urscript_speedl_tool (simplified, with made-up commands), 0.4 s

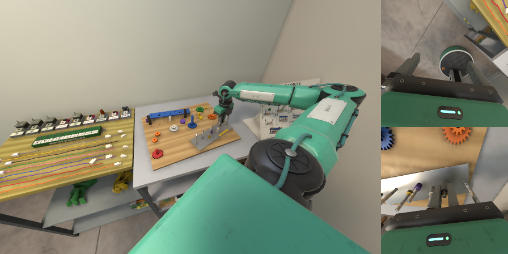R 184 508 572, 0 100 0, 78 0 63, 14. L -553 314 39, 0 100 0, 70 0 72, 110. Base. Head -46 44. Camera 581, 0 70 72, 100 0 0

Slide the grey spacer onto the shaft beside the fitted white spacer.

right: speedl(in_tool([0.001, 0.000, 0.031, 0.00, 0.00, 0.00]), a=5)
right: rq_move(255)
left: speedl(in_tool([0.000, 0.000, 0.000, 0.00, 0.00, 0.00]), a=5)
left: rq_move(0)
set_base([0.000, 0.000, 0.000])
set_head([0.00, 0.00])
